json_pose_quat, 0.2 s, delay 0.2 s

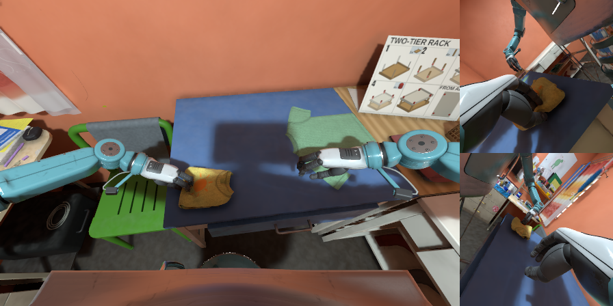R 382 -227 887, 8 33 -94, 21 92 34, 23, tips 15 28 125, 21 65 126, 4 66 125. L 375 152 806, -4 -37 -93, 11 92 -37, 17, tips 15 -31 125, 21 -63 126, 4 -63 125. Base. Head 0 55. Camera 155 0 1315, 57 0 -82, 0 -100 0
{"right": {"position": [0.382, -0.227, 0.887], "rotation": [0.021, 0.112, 0.979, 0.172], "gripper": 0.023, "thumb": [0.015, 0.028, 0.125], "index": [0.021, 0.065, 0.126], "middle": [0.004, 0.066, 0.125]}, "left": {"position": [0.375, 0.152, 0.806], "rotation": [0.007, -0.057, -0.980, 0.189], "gripper": 0.017, "thumb": [0.015, -0.031, 0.125], "index": [0.021, -0.063, 0.126], "middle": [0.004, -0.063, 0.125]}, "base": [0.000, 0.000, 0.000], "head": [-0.001, 0.959]}

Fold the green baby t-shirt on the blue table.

{"right": {"index": [0.021, 0.066, 0.125], "middle": [0.004, 0.066, 0.126]}, "left": {"position": [0.377, 0.168, 0.807], "rotation": [0.005, -0.058, -0.988, 0.141], "gripper": 0.034, "thumb": [0.015, -0.023, 0.124], "index": [0.021, -0.070, 0.125], "middle": [0.004, -0.071, 0.125]}, "head": [-0.002, 0.958]}
